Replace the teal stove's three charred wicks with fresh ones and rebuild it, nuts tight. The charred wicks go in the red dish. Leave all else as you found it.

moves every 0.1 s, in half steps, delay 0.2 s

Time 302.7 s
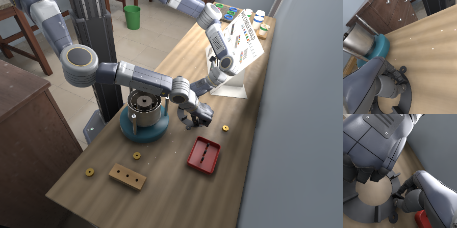C550 R547656371500600500599500517000t516537625i516557626m506544574r490540566l479539560e446585360 L541656401500600500599500517000t515462625i516443626m506456574r490460566l478461560e555591475

Rt502513495i503484494m500500497r500500497l500500498 Lt502482493i503516493m500500497r500500497l501500497
Rt502519491i504477490l501500497 Lt503476490i504521490
Rt502521491i504476490m500500497r500500497 L496498501t502477490m500500497r500500497l501499497
Rm500500497r500500497l501501497 Lt502477490m500500497r500500497l501499497
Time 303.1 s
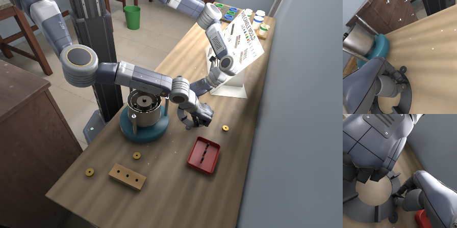C550 R547656371500600500599500517000t515540625i516556626m506544574r490540565l479539559e446585359 L542656401500600500599500517000t515461625i517445626m506456573r490460565l479461559e555591475

Rm500500497r500500497 Li504521490m500500497r500500497
Rt502522491m500500497r500500497l500500498 Lm500500497r500500497l500500498
Rm500500497r500500497l500500498
Lm500500497r500499497l500500498
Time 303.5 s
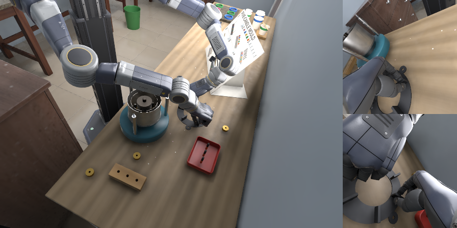C550 R547656371500600500599500517000t515539624i516554626m506544569r490540561l479540555e446585359 L541656401500600500599500517000t515460624i516445626m506456569r490460561l479460555e555591475

R498496501m500500497r500501498l500501498 L498494501
R498484501 L498484501m500500497r500499498l500499498
R496466501m500500497r500501498l500501498 L496468501
R496446501e498468484 L496446501e510472505
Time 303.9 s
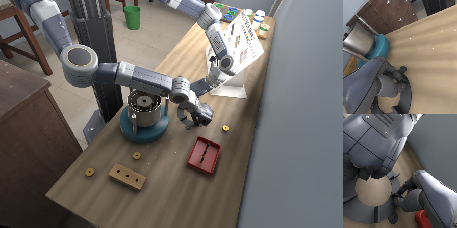C550 R547656371499600500599500517000t515539624i516554626m506544565r490541558l479541553e446585359 L541656401500600500599500517000t515460624i517445626m506456565r490459558l479460552e555591475

R496428500e497460482 L496428500t503478491m500499498r499499499l500499499e514464503
R494416500m500501499r499502499e495458481 L494418500e513464501
R492414501e493456483 L491414499e513464501
R490412497500498500500e493456483 L491414499500498500500r500498499e512460497
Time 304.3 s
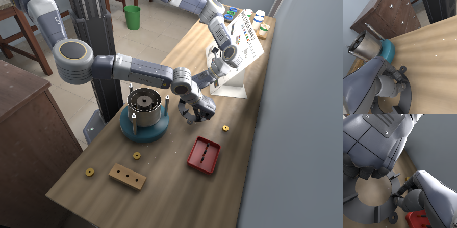C550 R546644371500600500599500517000t515539624i516554626m506544563r490541556l478541551e445579356 L541644401500600500599500517000t515460625i517445626m506455563r490459557l478459551e557586477

R488412498e492458486 L488414498
R484414498e488460485 L483414496
R479414495e488458485 L479416495
R471418492e478462483 L469418493
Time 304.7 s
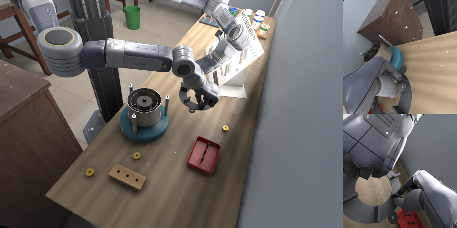C550 R545625370500600500598500518000t515539624i516554626m506545563r490543556l478541551e443569352 L540625401500600500598500518000t515460625i517445625m506455562r490457556l478458551e559577477

R463424489e473464481 L461426489
R451444485500498500500e463476476 L449444486
R441464482e449486475 L440464483
R429482478e437492471 L429482478500498500500
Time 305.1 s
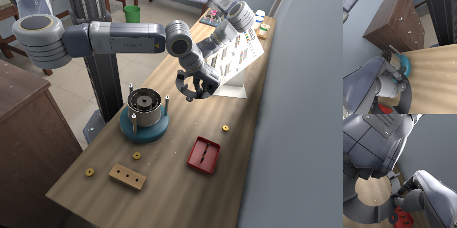C550 R538609368500600500598500518000t515539624i516554626m506545563r490543556l478541551e437560348 L533609398500600500598500518000t515460625i517445625m506455562r490457556l478458551e561569475

R421492475e426500471 L421494475
R417500475e423506474 L415500475
R417502475e423510479 L415500475
R417502475e422508483 L417500475
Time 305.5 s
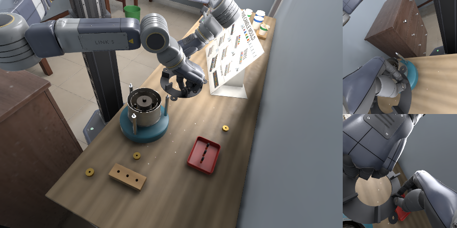C550 R523605363500600500598500519000t515539624i516554626m506545563r490543556l478541551e423558341 L517606393500600500598500519000t515460625i517445625m506455562r490457556l478458551e561567469

R417504475e418508489 L417504475
R420506476501498502500e427510494 L420506476
R427508479e433512498 L425508478500498500500
R438512484e441518502 L438512484
